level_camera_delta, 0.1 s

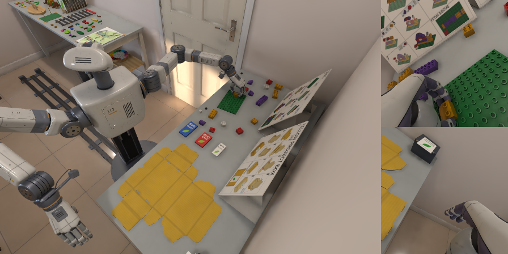R -423 801 189, 0 100 0, 66 0 -75, 96, tips 15 -12 123, 21 106 124, 4 106 125, -13 107 122, -28 104 102. L 284 905 1007, 0 100 1, -86 0 51, 25, tips 15 -26 124, 24 -67 125, 6 -67 125, -11 -43 56, -22 -41 51. Base. Camera 930, -2 78 63, 100 2 0

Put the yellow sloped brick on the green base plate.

R503499501500500500500 L497519503495499506485t505460482i497520493m499521491r501501500l500500500 B500500500
